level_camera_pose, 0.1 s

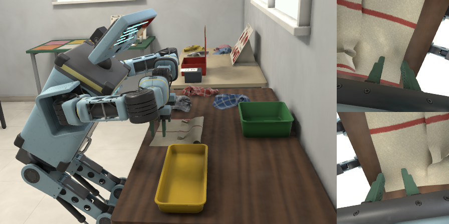R -78 615 1372, 0 100 0, 99 0 -12, 36. L -55 616 1538, 0 100 0, -99 0 12, 36. Base. Camera 645, -2 35 93, 100 6 0
R481654593500600500599500488036 L486654635500600500401500512036 B500500500

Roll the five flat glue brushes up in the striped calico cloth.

R481657593500600501599500488036 L486657635500600500401500512036
